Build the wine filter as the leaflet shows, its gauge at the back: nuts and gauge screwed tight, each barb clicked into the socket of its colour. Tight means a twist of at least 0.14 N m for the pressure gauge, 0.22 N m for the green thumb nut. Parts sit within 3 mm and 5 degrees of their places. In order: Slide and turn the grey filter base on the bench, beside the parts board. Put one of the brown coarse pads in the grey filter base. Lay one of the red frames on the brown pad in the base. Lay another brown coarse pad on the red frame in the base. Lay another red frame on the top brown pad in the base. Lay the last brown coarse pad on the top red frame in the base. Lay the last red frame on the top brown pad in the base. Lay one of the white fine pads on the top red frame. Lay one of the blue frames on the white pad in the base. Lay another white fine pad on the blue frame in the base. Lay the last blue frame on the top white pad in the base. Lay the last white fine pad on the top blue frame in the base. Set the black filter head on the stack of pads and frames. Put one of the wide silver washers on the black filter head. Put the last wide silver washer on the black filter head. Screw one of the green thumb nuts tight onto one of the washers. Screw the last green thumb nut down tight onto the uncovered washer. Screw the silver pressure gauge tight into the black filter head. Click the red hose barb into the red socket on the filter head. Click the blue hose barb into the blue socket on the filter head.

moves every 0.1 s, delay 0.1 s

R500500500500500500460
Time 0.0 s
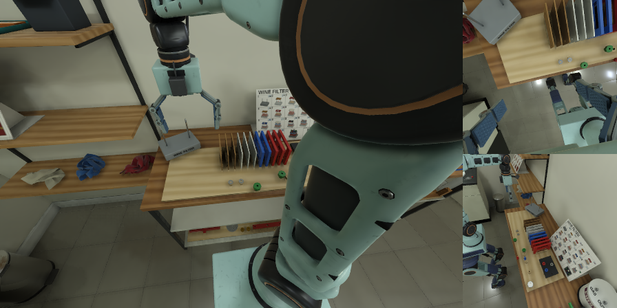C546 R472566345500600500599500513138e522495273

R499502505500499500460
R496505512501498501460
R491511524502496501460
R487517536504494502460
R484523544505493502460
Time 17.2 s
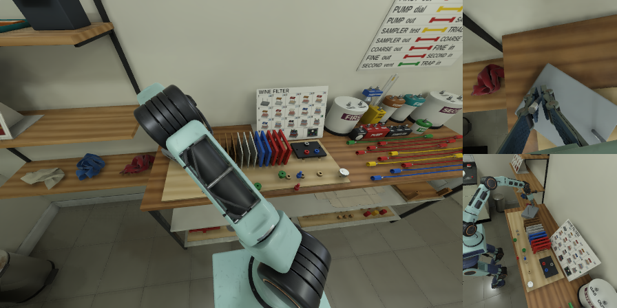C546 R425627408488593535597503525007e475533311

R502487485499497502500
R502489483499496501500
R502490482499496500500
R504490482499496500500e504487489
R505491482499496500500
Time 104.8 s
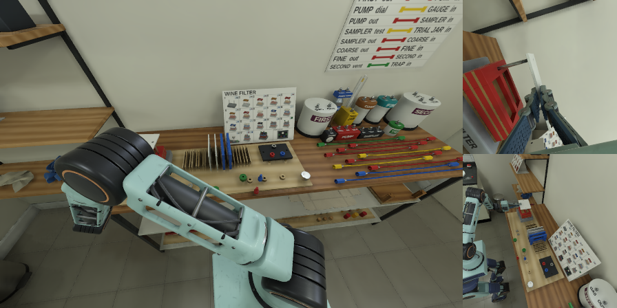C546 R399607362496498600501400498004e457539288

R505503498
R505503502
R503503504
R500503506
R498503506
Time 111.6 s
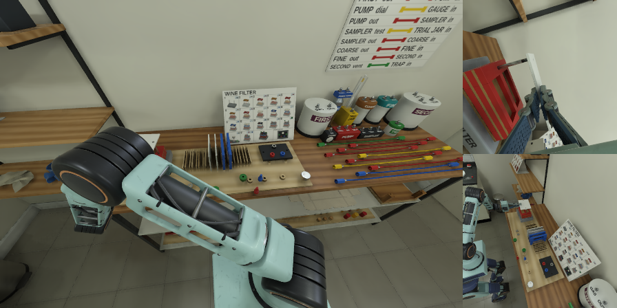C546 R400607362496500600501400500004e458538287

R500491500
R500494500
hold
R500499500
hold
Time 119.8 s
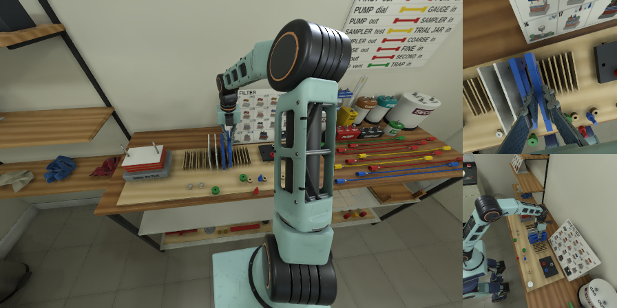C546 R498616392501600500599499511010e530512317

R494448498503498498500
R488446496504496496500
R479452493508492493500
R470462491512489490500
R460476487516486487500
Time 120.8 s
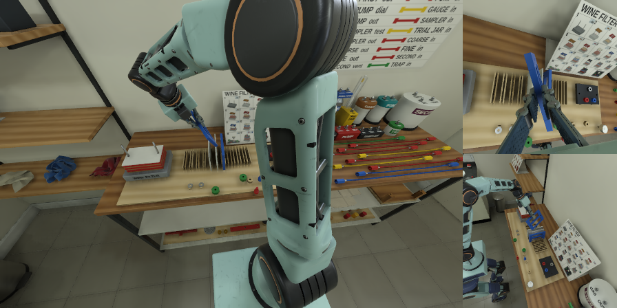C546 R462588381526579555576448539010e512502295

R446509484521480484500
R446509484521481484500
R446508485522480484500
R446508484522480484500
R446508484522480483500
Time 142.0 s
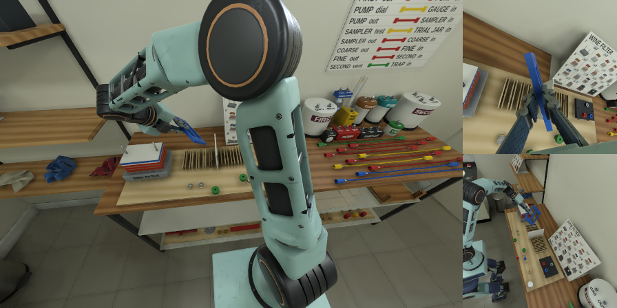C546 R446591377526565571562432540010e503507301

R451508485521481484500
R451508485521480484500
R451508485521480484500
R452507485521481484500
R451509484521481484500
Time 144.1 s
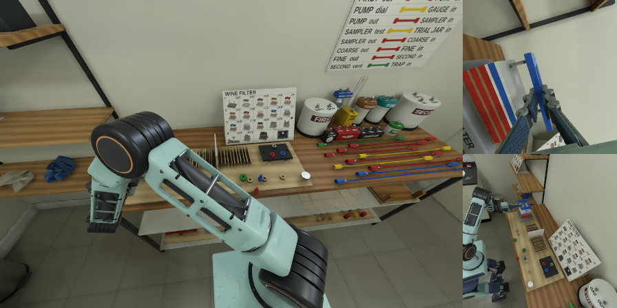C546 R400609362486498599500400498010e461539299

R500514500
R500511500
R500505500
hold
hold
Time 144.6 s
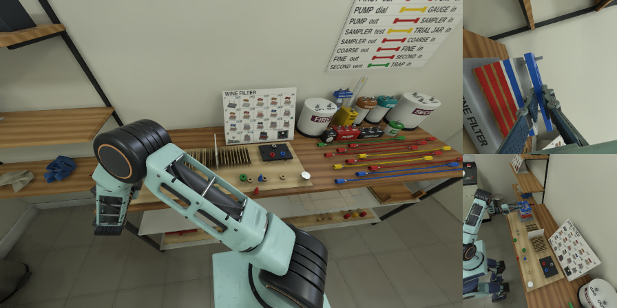C546 R400614362485498599500400498010e460542299

R500500500500500500515
R500500500500500500513
hold
hold
R500502501
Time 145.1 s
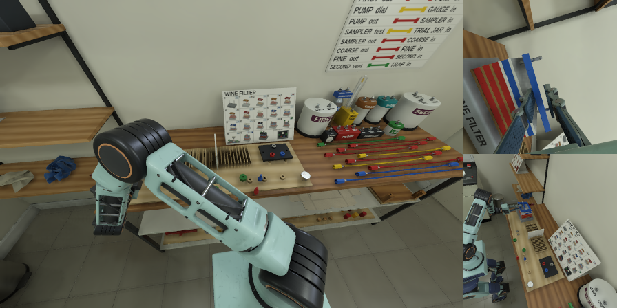C546 R400614362485498599500400498023e460542300

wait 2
R501502497
R502502491
R503502481
R504500474499501500494
R510495475497503502500e503492495
R518489483493507506500
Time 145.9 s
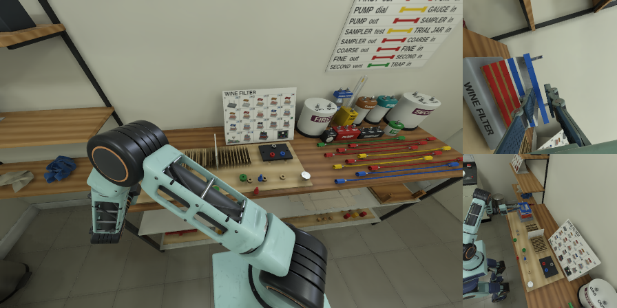C546 R402614354486500599501400500017e460540297

R528482499488512510500
R536476511483516513500
R542476520480518515500
R544477524479520516500
R544481524479520516500
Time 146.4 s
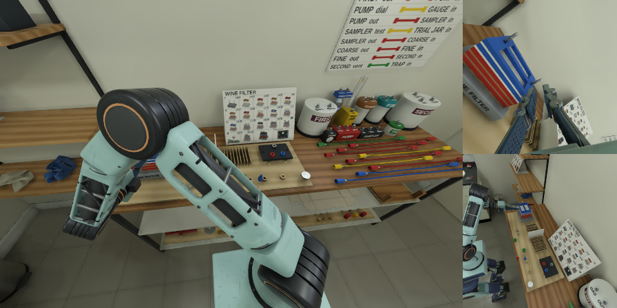C546 R420603357508527596525406524017e479521301

R544484524478520517500
R544489523478520517500
R542493523479519516500e545481506
R542497523479519516500e542486508
R543501523479519516500
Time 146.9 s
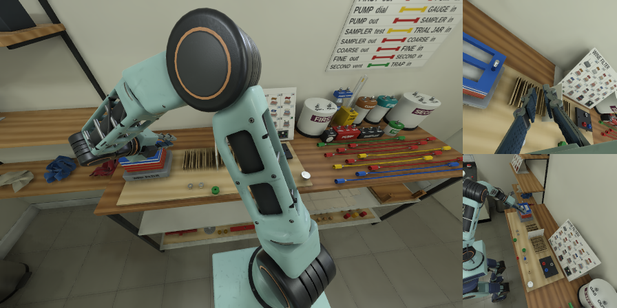C546 R444597370525567570563434541017e504508304

R543506523479519516500
R542509523478519516500
R542513523478520517500
R541517523479520517500
R539520521480518515500e533517530
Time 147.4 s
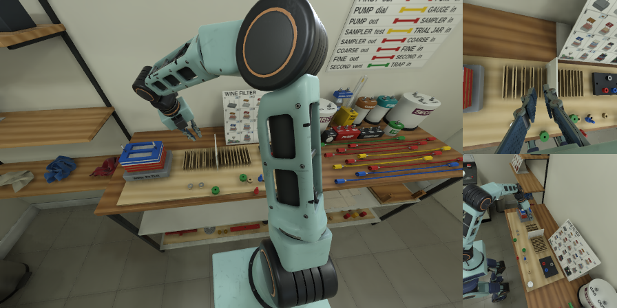C546 R467602382517594528592474530017e522509313

R537521520482516514500e532521531
R528518515486512511500e525518524
R517511509492508507500e515513515
R506505503497504503500
R502502500499501500500
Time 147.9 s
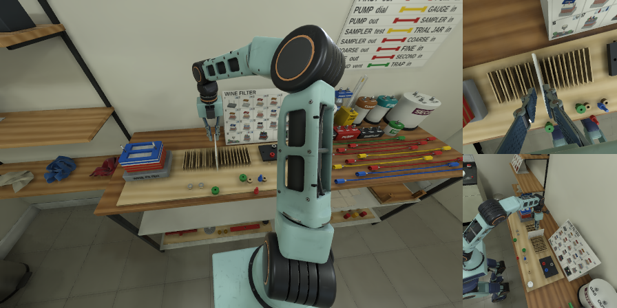C546 R482611390501600500599499511017e534517323

hold
hold
R500504500
R500508500
R500515500
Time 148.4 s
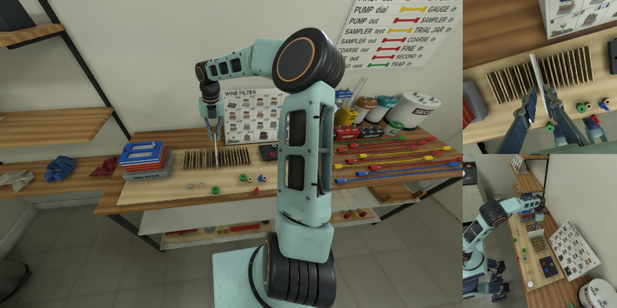C546 R482612390501600500599499511017e534517324

R500520500
R500522500
R500521501
R500516500
R500511500
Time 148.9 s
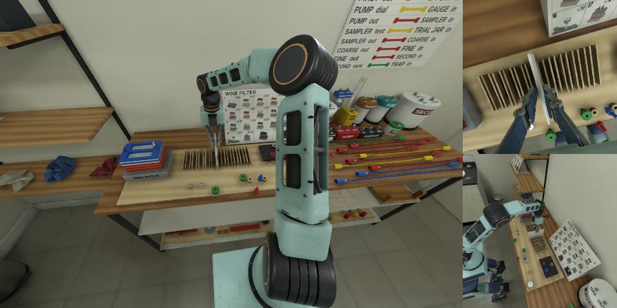C546 R482622390501600500599499511017e533520327

R500505500
hold
hold
R500500500500500500483
hold
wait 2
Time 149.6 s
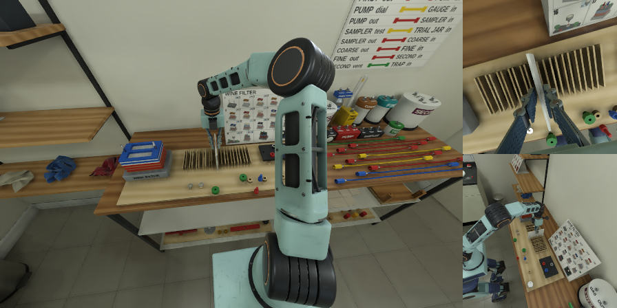C546 R482624390501600500599499511017e533521328

hold
hold
hold
hold
hold
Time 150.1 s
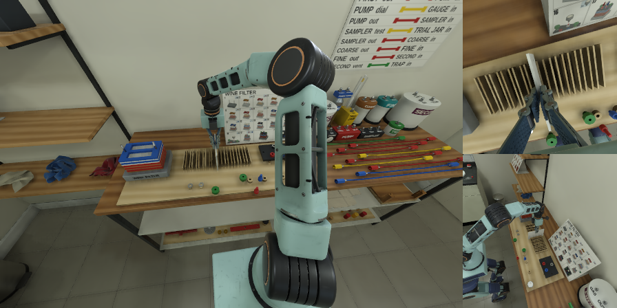C546 R482624390501600500599499511004e533521328

hold
R500492500
R500482500
R499468499501499499500
R495460498502498498500e498487487
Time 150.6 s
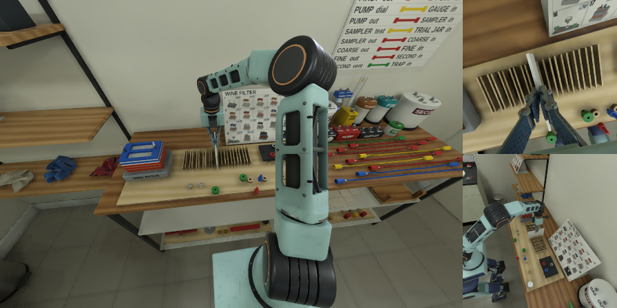C546 R482619390501600500599499511004e533518325

R485461495507494494500e489484483
R476469491512489490500
R465479487517485486500
R458485485520482484500
R456490485521480483500
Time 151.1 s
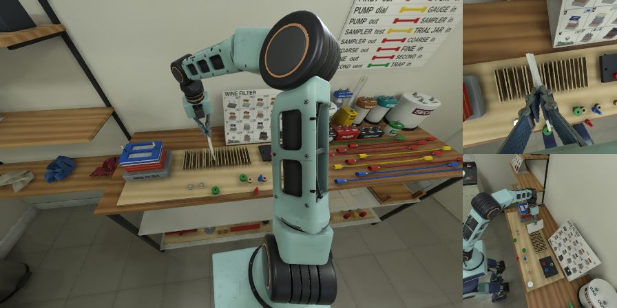C546 R470602386516596523594478527004e520510313

R456492485521480484500
R456494485522480484500e466501487
R456495485522481484500e465506491
R455496485521481484500e462510493
R454497485521480483500e460513494
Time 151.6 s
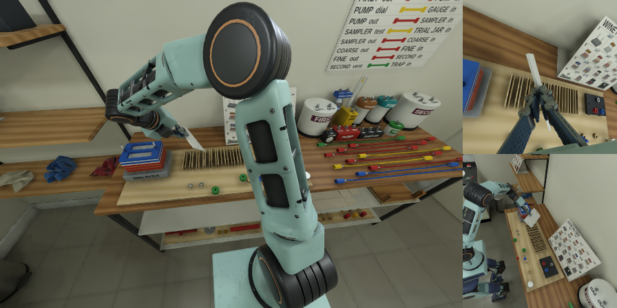C546 R445598378526571566567438541004e501511306

R455499485522480483500e460516494
R455501485522480484500
R455501485522480484500
R454502484522480484500
R455504484521480484500
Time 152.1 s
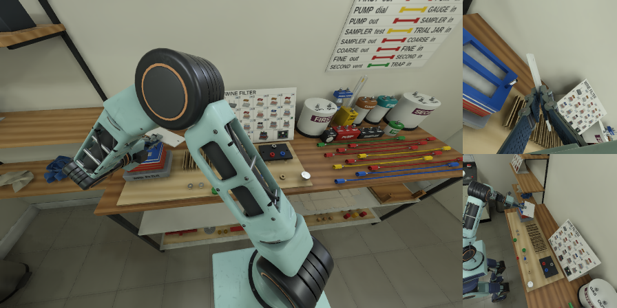C546 R420598369511531594529408527004e479522302

R456506485520481484500
R464510487517484487500
R473514491513488490500
R485514495508492494500e486519501
R494510498
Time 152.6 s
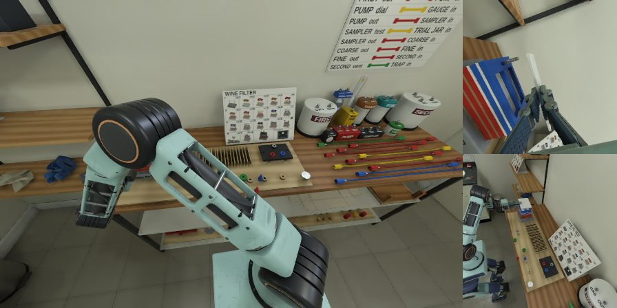C546 R401603362487500599501400500004e465535299

R500505500501499499500
hold
hold
hold
R500502500
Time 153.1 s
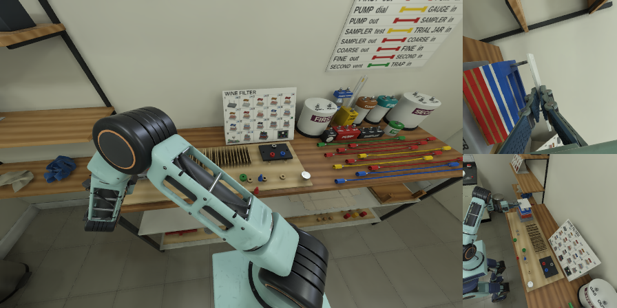C546 R400604362485498599500400498004e464536299

R500505501
R500508501
R500511500
R500513500
R500513500
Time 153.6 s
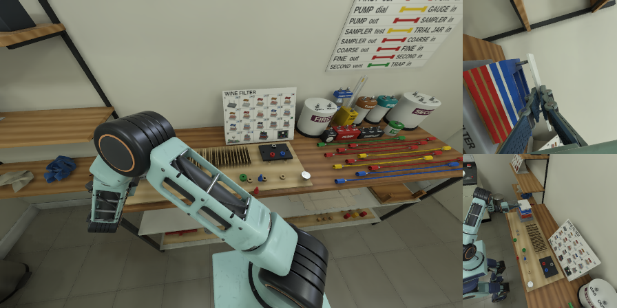C546 R400609362485498599500400498004e462539300

R500512500
R500509500
hold
R500502500
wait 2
R500501500500501500514
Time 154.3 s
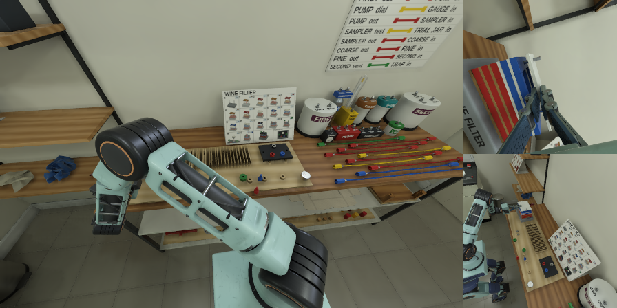C546 R400613362485498599500400498004e460542300

R500500500500501500510
R500499500
R500499501
hold
hold
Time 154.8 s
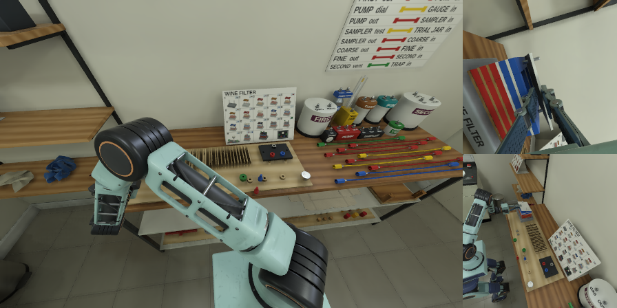C546 R400612362486498599500400498015e461541300

hold
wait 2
R500501496
R501501490
R503501480
R506499474499500500540
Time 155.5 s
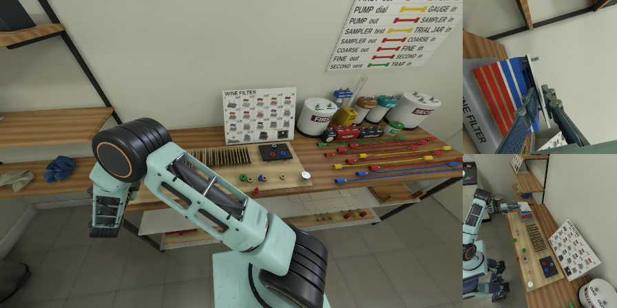C546 R401612357486498599500400498016e460541298

R512493479497500500540
R520487489493500499540
R530480507489500499540e537458508
R537475522486500499540
R543475530484501498540
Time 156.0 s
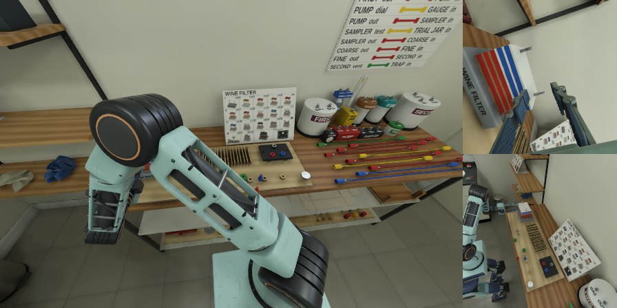C546 R414604356485514598499401514064e475523299

R544479530483501497540
R546490530481501497540
R549501530481501498533
R551508530481501498500
R550513528480500497500
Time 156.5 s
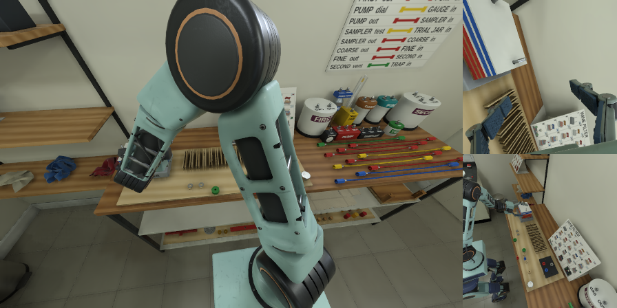C546 R440601373488547588494412546126e505504295

R552515527479500497500
R552514525479500497500
R550513522480501498500
R547512520482501498500
R547512519482500498500
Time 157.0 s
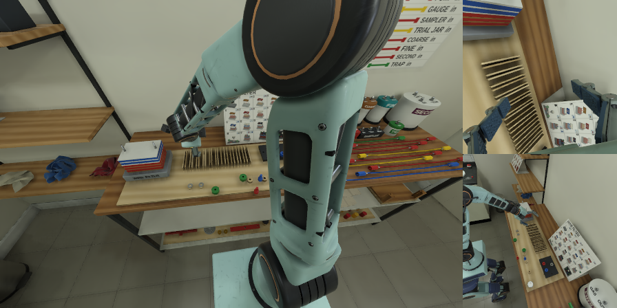C546 R468608386492576564491435576126e520499292

R547512518482500498500
R550513517481500497500e533510529
R553515515479500497500
R557515514478500497500
R558515512479500498500
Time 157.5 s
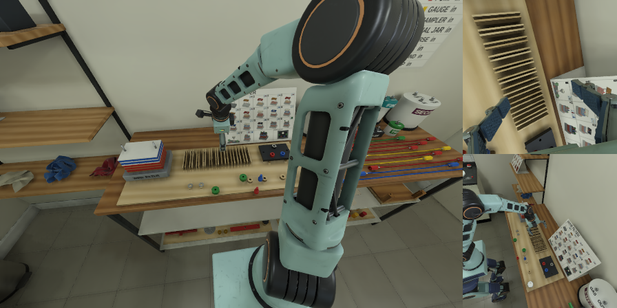C546 R496616395497595532489468594126e538506307

R558515510480500498500
R559515509481500497500
R558514508485500497500
R559514506490500498500
R559514504495500499500
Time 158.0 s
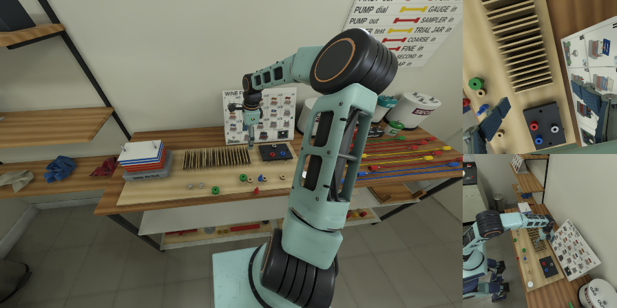C546 R528623400500600501488499599126e553519322

R559514503
R558514501e527508496
R556514499
R547511499
R533508499
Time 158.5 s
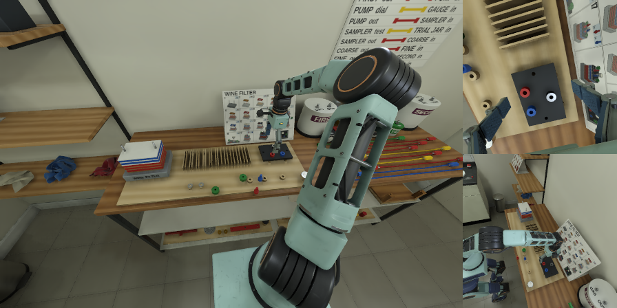C546 R558631400500600500488500599126e566524321

R519504499
R508502499
hold
hold
hold
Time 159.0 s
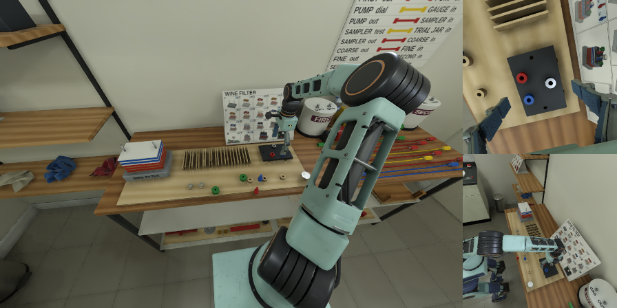C546 R563632400500600500488500599126e568525320

R499504500
R498509500
R498515499
R497519498
R498520499
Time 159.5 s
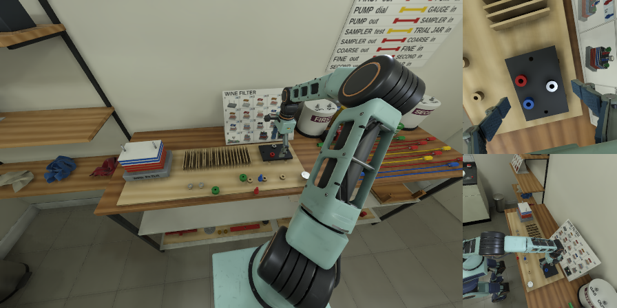C546 R562638399501600500488500599126e568526322

R499520499
R500515500500501500500
R500508500
R500503500
R500501500
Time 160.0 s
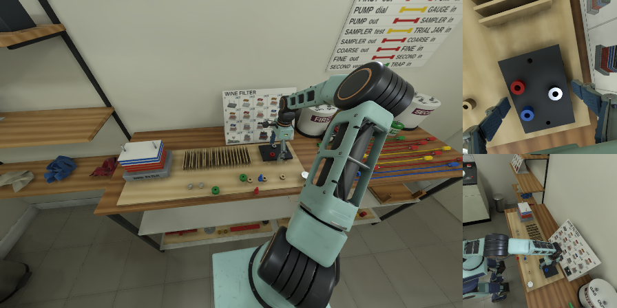C546 R562645399501600500489500599126e569529324

hold
R500500500500500500460
R499500500500500500460
R499500500500500500460
R500500500500500500460
R500500500500500500490
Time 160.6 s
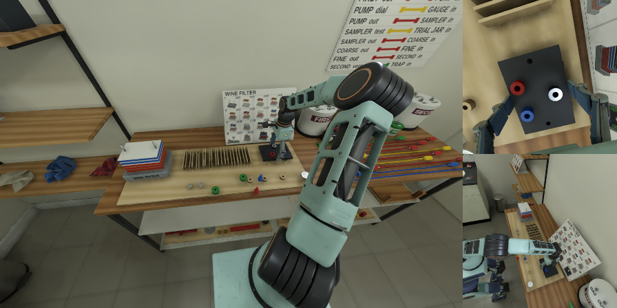C546 R561645399501600500489500599110e569529324

R500500500500500500490
R500500500500500500490
hold
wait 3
R499495500
R496489499
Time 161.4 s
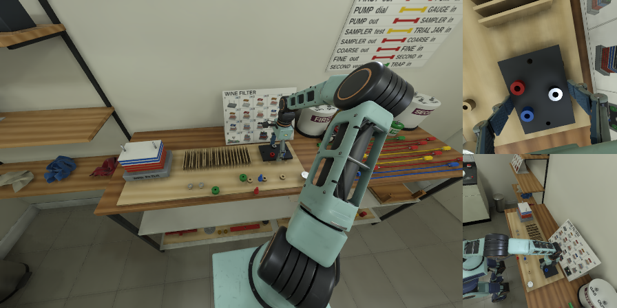C546 R561644399501600500489500599109e568529324

R486479498
R474471498500499500500
R462468496
R454469495
R449471494
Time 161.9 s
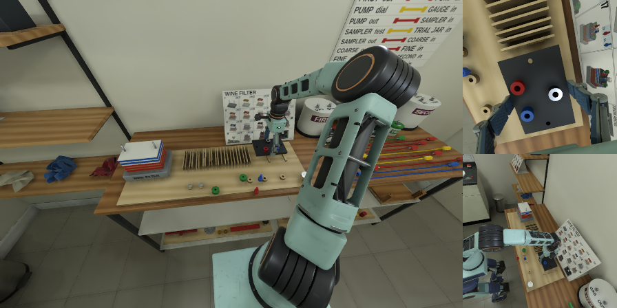C546 R545630397501600500488500599109e560520320

R448472494e480488495
R448473494500499500500
R448474494
R446475494500499501500
R446476495
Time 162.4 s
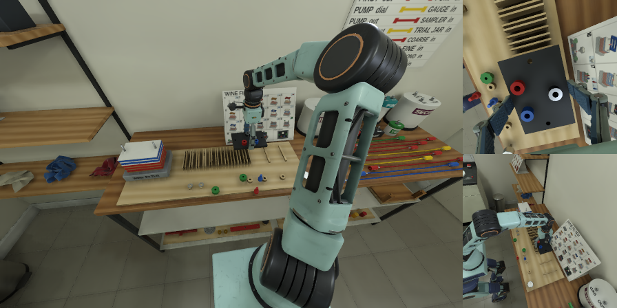C546 R517616394501600500487500599109e548514318

R445477495
R445479494
R445480494500499501500
R445482494
R444483494501499501500
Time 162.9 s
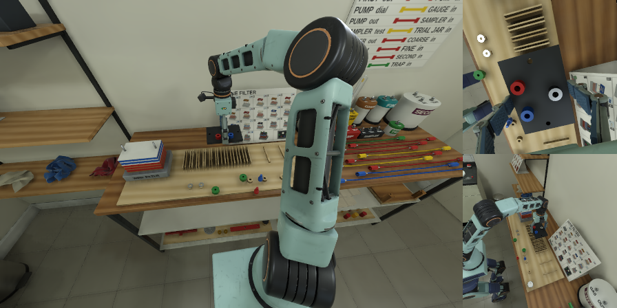C546 R486605391500600500487500599109e534514320

R444485494
R446486494
R451489495
R464492496e483509508
R476495497
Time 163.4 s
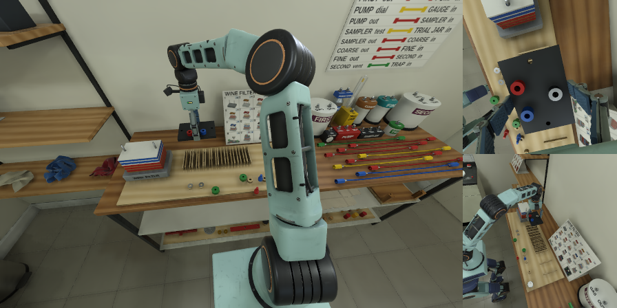C546 R460598388501600501486499599109e521518324

R489497499
hold
R500499499500499501500
hold
hold
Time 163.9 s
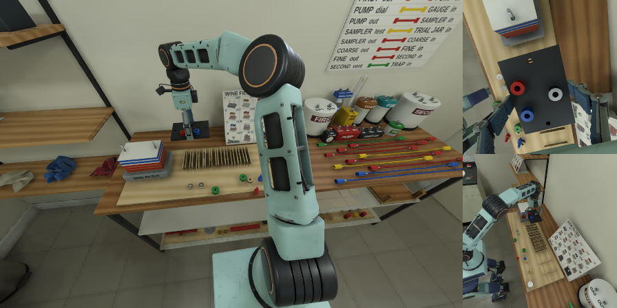C546 R457598387499600501485499599109e519519325

hold
B500503500
B500507500
R500499500 B499511500
B498515500
B498520500
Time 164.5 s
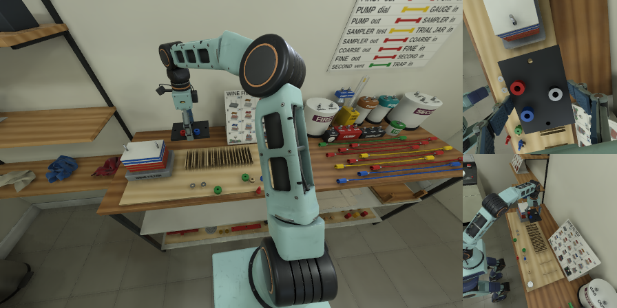C546 R457598388499600501485499599109e519519325

B498524500
B498528500
B498530499
B498532499
B497534500
